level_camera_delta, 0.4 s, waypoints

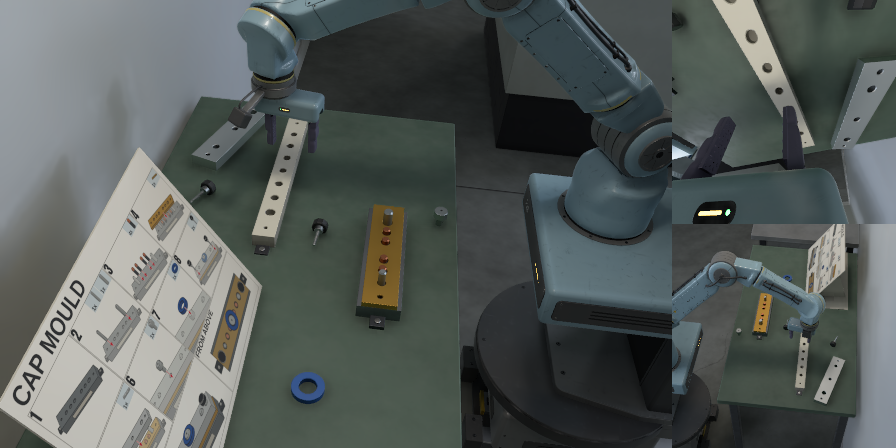R -68 629 928, 1 100 0, -96 1 29, 59. Camera 724, 3 66 75, 100 -5 0

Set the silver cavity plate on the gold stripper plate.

R407520621500512501500
